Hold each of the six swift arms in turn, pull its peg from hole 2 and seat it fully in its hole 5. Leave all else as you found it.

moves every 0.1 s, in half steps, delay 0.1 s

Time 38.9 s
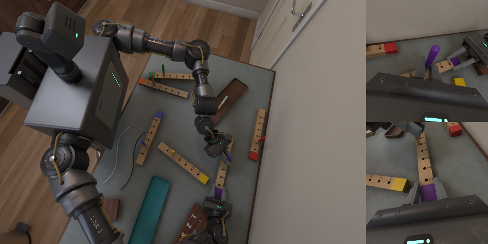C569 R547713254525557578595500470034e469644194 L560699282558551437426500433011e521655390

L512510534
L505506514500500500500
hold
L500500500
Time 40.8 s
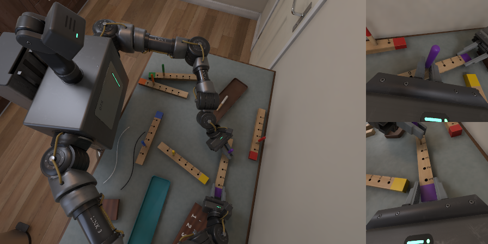C569 R547713254525557578595500470034e469644194 L562704285558551436426500433011e521658394

L500512500
L500514500
L500514500
L500516500
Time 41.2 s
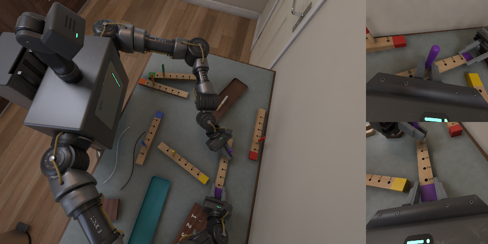C569 R547713254525557578595500470034e469644194 L562706285558551436426500433011e521660394

L500518500
L500522500
L502524501
L502522501
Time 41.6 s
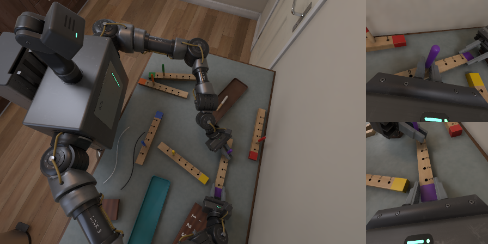C569 R547713254525557578595500470034e469644194 L562707285558551436426500433011e520661394

hold
hold
R501508498499500502500 L500512500
R501510498 L500504500
R501512498496500502500 L500500500
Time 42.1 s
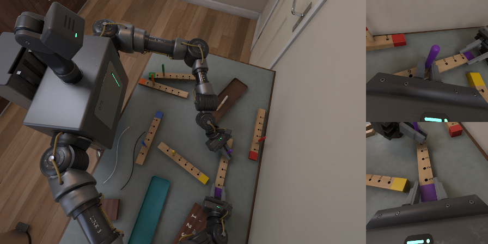C569 R547713254525557578595500470034e469644194 L562707285558551436426500433011e520661394

L500498500e501490498
Le502492501
L500496500
hold
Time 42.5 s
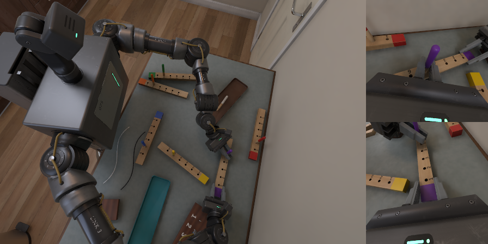C569 R547713254525557578595500470034e469644194 L562707285558551437426500433011e521660393

hold
R501504498 L500504500
R501500498496502502521 L500510500500500500529
R500498500
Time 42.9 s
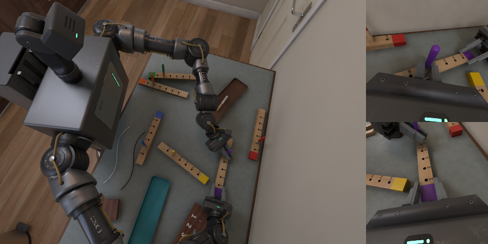C569 R547713254525558578595500470034e469644194 L562707285558551436426500433011e521660394

L499510502
R500498500
hold
hold
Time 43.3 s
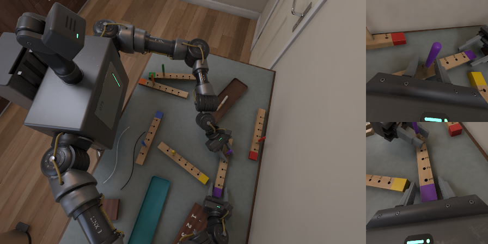C569 R547713254525558577595500469055e469643194 L562709285558551437426500433040e520660394

R500498500 L498500503
R502478497 L489494514
R507458498 L477484530
R524450518501500498500 L466476547500494500500
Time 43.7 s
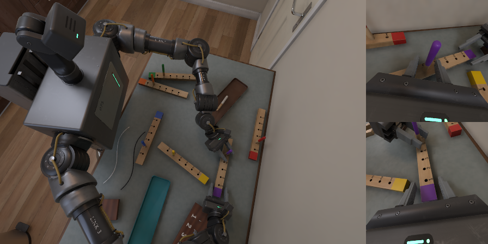C569 R548710253525558577595500469055e468641193 L561708287558552437426500433040e521660397

R546454542501500498503 L464474563500488500500
R561470562503500500500 L479478577500480500500
R568484569504500498500 L501484581500474500500
R567492574504500498500 L535486567500472500500e498482519
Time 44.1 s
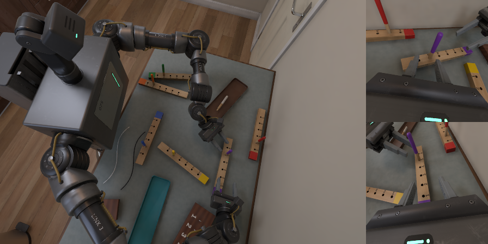C569 R560702264525557579595500470058e478640201 L555702304566551445436500424040e521658407

R567494574504502498500 L565488547500470500500
R569494575506502499500 L583490526500468500500
R570496573506502499500 L588494509500468500500
R567496574504502498500 L588496499500472500500
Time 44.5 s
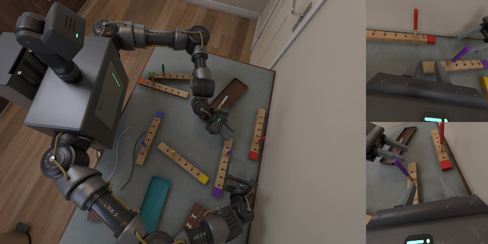C569 R573701278526554580595501469058e491644216 L569700310575551458451500413040e521655403

R562498570502502497500 L582498495500474500500
R550502560502502497500 L568502494501480498500
R536508548 L552506492501486498500
R521508526 L529506495
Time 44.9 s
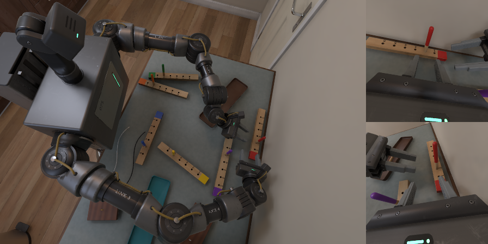C569 R585701292527552581595500469058e499648231 L585701309581551471467500406040e521655393

L508502496500498500500
R500498500
hold
hold
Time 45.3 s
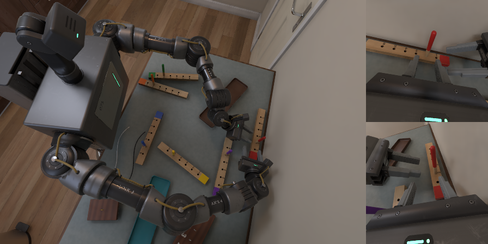C569 R586701294527552581595500468058e500648233 L587701308581551473468500405040e521656392

hold
hold
hold
L516506495
L533512490
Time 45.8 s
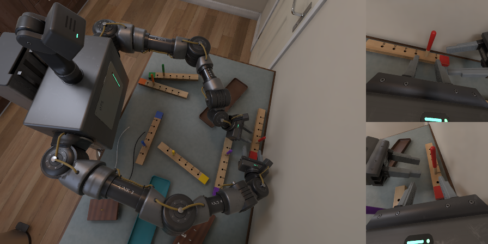C569 R586701294527552581595500468058e500648232 L588702308582551473468500405040e521656391

L544518485
L545518484
L541516486
L536514489
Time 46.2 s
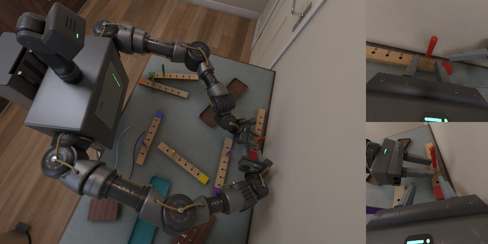C569 R587701294527552581595500468058e500648232 L598705304581551473468500405040e520657384

L526510492
L514506495
L506502499
R498500503502498501500
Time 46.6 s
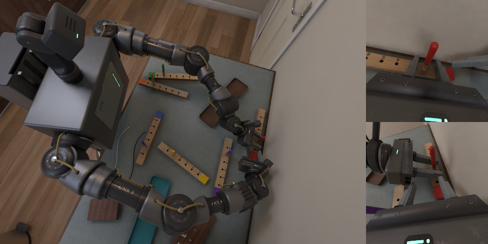C569 R587702293528552581595499468058e500648232 L601707303581551472468500405040e519657381

hold
L503502502500498500460
hold
R496498502
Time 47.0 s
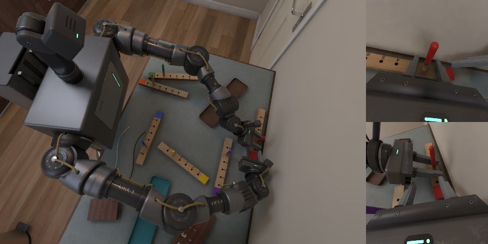C569 R587702293527552581595500468058e500649233 L601707303581551472468500405027e519657381

hold
hold
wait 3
L498500503
L492500504
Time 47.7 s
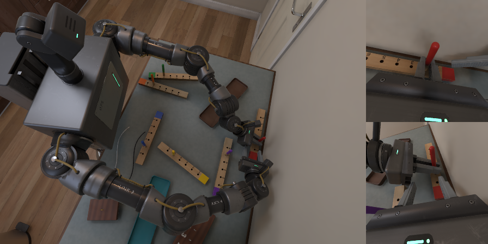C569 R587702293527552581595500468058e500649233 L601707303581551472468500405011e519657381

L485500506
L480500507
L478500509
L480500507
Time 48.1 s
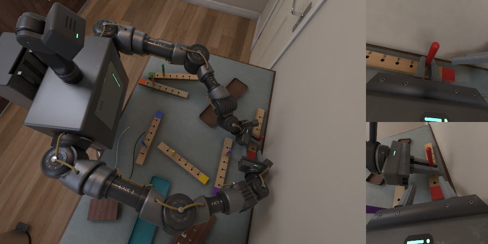C569 R586702294527552581595500469058e500649233 L598707304582551473468500405011e520658384

L484500505
L490500503
L494500501
hold
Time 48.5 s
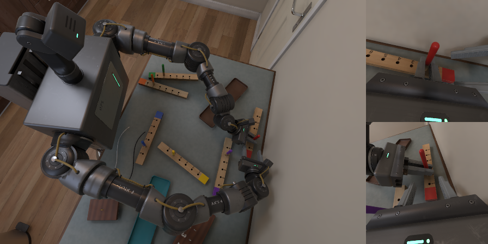C569 R586702294527551581595500469058e500649233 L595707305582551473468500405011e520658386

hold
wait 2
R500508503500504500500
R500514503500508500500
R500516503500508500500
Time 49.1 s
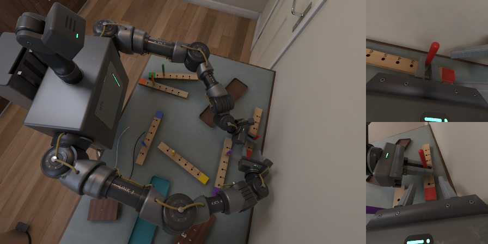C569 R586703294528552581594500467058e500650232 L595707305582551473468500405011e520658386

R500516503500506500500
R501530508
R503542512
R505540514
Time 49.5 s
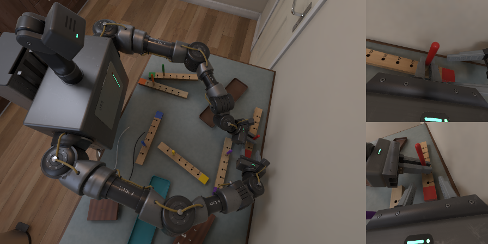C569 R587708295531552580593500464058e500653233 L595707305582551473468500405011e520658386

R503530510
R502514504
hold
hold
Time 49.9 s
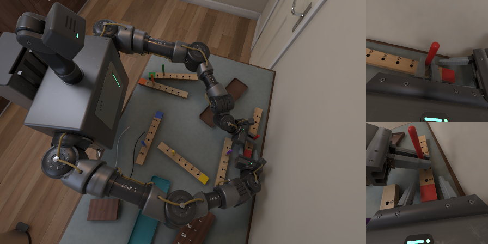C569 R588713297531552580593500464058e501656235 L595707305581551473468500405011e520658386

R499500502500500500460
R500500500500500500460
R500500500500500500460
R500500500500500500460
R499500502500500500490
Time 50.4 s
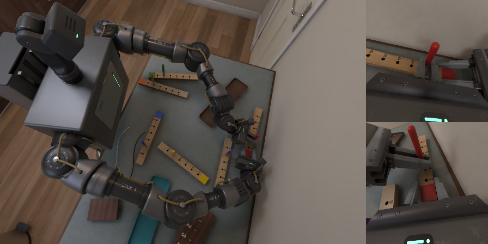C569 R587713297531552580593500464034e501656235 L595707305581551473468500405011e520658386

R499500502500500500490
R500500500500500500490
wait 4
R500508500497500500500
R500514500493500502500 L500498500
R500518500 L500494500
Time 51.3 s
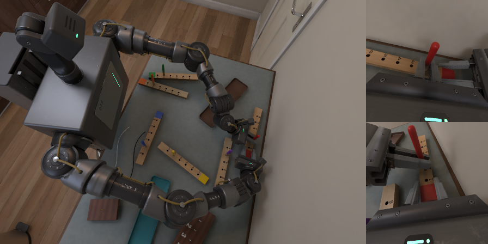C569 R588713297531552579593500464034e501656236 L595707305582551473468500405011e520658386

R498518499493500502500 L500488500
L500478500
R498518499496502502500 L500472500
R500512500499502502500 L500472500
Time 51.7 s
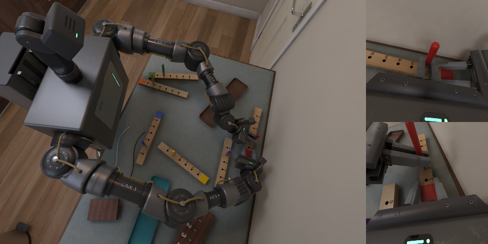C569 R587713297531553579593500464034e501656236 L595703305582551473468500405011e520656386

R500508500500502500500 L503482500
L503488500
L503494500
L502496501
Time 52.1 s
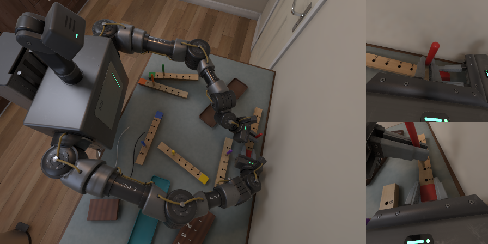C569 R588713297531553579593500464034e501655236 L595700305581551473468500405011e521654387

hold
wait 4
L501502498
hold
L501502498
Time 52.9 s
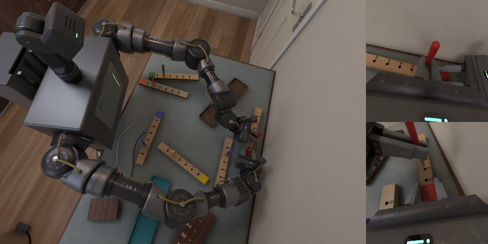C569 R588713297531553579593500463034e501655236 L595700305581551473468500405011e521654386

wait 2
L508498516
L515494537
L526494565
L532498580
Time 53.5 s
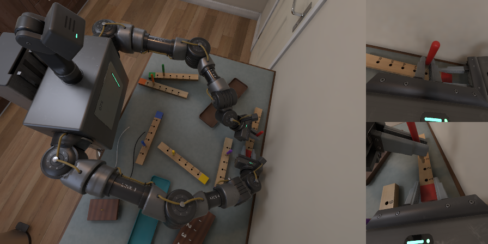C569 R588713297531553579593500463034e501655236 L597699310582551473469500405011e521653393

L535502587
L531506579
L522510557
L515510534
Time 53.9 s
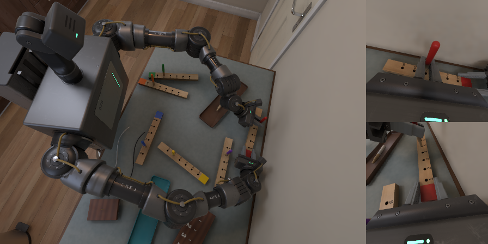C569 R588713297531553579593500463034e501655236 L604700327582551473469500405011e521653406

L508506513
hold
hold
hold
hold
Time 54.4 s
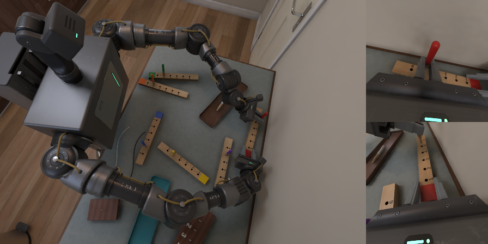C569 R588713297531553579593500463034e501655236 L605701330581551473468500405011e521653407

L500504500
L497508500
L499510502
L499512502
L500512500
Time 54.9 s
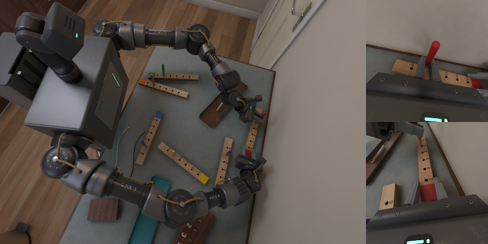C569 R588713297531553579593500463034e501655236 L604702330581551473468500405011e521654407

L500512500
L501512498
L501512498
L500514500
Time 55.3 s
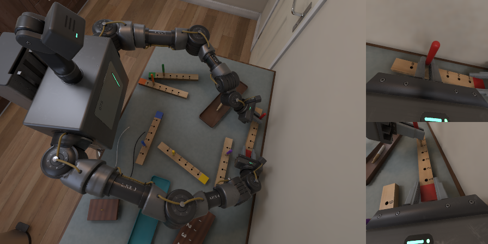C569 R587713297531553579593500463034e501655236 L605704330582551473469500405011e521656407

L500514500
L500516500
L500518500
L500516500
